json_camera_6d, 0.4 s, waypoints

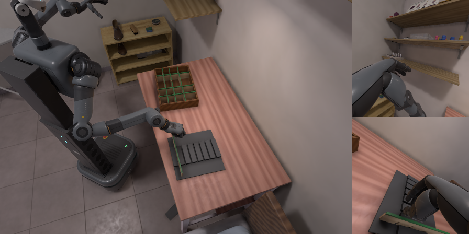R 8 103 1233, 7 58 81, 100 -4 -6, 13, tips 17 32 124, 25 61 125, 6 61 124, -13 40 67. L -461 -688 1328, 85 26 46, -19 96 -20, 96, tips 17 13 122, 29 -106 123, 6 -107 125, -18 -107 121. Base. Camera 1187, -2 -57 -82
{"right": {"position": [0.008, 0.103, 1.233], "rotation": [0.007, -0.811, 0.585, 0.997, -0.035, -0.061], "gripper": 0.013, "thumb": [0.017, 0.032, 0.124], "index": [0.025, 0.061, 0.125], "middle": [0.006, 0.061, 0.124], "ring": [-0.013, 0.040, 0.067]}, "left": {"position": [-0.461, -0.688, 1.328], "rotation": [0.496, -0.087, -0.864, -0.186, 0.961, -0.203], "gripper": 0.096, "thumb": [0.017, 0.013, 0.122], "index": [0.029, -0.106, 0.123], "middle": [0.006, -0.107, 0.125], "ring": [-0.018, -0.107, 0.121]}, "base": [0.000, 0.000, 0.000]}

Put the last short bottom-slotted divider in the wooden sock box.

{"right": {"position": [0.010, 0.182, 1.188], "rotation": [-0.268, -0.779, 0.567, 0.960, -0.262, 0.094], "gripper": 0.013, "thumb": [0.017, 0.031, 0.124], "index": [0.025, 0.061, 0.125], "middle": [0.006, 0.061, 0.124], "ring": [-0.013, 0.040, 0.066]}, "left": {"position": [-0.461, -0.688, 1.328], "rotation": [0.496, -0.087, -0.864, -0.185, 0.961, -0.204], "gripper": 0.096, "thumb": [0.017, 0.013, 0.122], "index": [0.029, -0.106, 0.124], "middle": [0.006, -0.107, 0.125], "ring": [-0.018, -0.107, 0.121]}, "base": [0.000, 0.000, 0.000]}
